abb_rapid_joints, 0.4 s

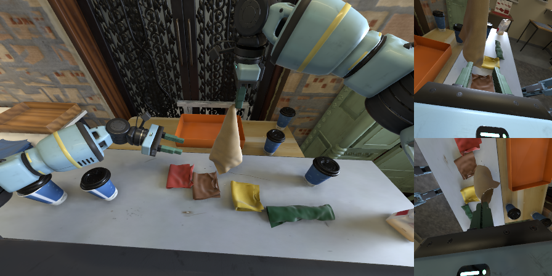R joints 123 15 -83 71 100 -104 -32, 546 -74 401, -1 1 -100, 100 0 -1, 2. L joints 82 53 -75 96 141 -47 -79, 502 126 239, 4 -94 -35, -100 -5 0, 45. Torso joints 460. Base. Head 3 45. Camera 161 4 630, 71 4 -71, 5 -100 0
T_ROB_R: MoveAbsJ [123.4,15.2,-83.0,70.9,99.7,-104.0,-32.1], vmax, fine, tool0;
T_ROB_R: g_MoveTo 1.8;
T_ROB_L: MoveAbsJ [82.3,53.1,-75.4,95.7,141.0,-46.8,-78.7], vmax, fine, tool0;
T_ROB_L: g_MoveTo 44.6;
Set_torso [460.2];
Set_base [0.0,0.0,0.0];
Set_head [3.1,45.0];

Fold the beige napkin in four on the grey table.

T_ROB_R: g_MoveTo 4.6;
